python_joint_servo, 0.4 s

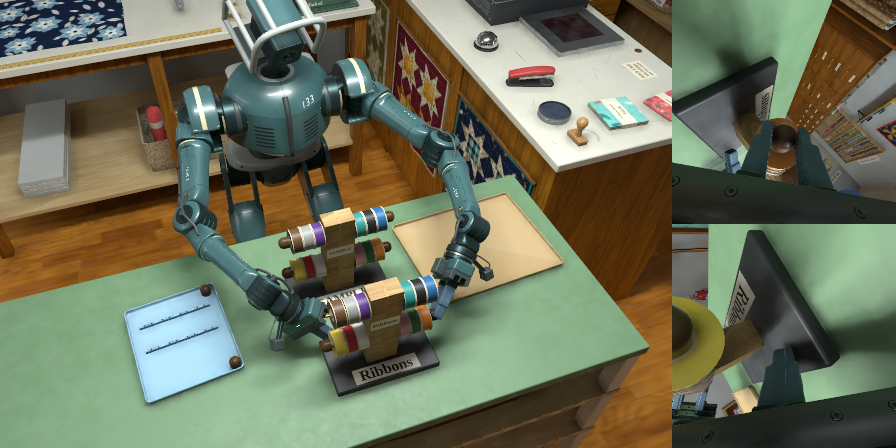R joints 74 15 -60 45 -87 58 46, 701 -50 33, 37 66 -65, -31 -57 -76, 0. L joints 83 28 -74 44 -64 46 71, 746 164 106, 59 -64 -49, 64 0 77, 25. Torso joints 239. Base. Camera 1421 -281 1219, -65 21 -73, 31 95 -1
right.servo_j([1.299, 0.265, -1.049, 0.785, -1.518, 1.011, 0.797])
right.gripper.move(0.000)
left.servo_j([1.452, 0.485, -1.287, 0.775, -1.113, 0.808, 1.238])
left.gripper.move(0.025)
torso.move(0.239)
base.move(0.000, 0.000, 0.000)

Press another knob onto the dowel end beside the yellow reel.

right.servo_j([1.287, 0.235, -1.062, 0.733, -1.527, 1.004, 0.775])
left.servo_j([1.452, 0.456, -1.281, 0.736, -1.105, 0.819, 1.220])
left.gripper.move(0.015)
torso.move(0.238)
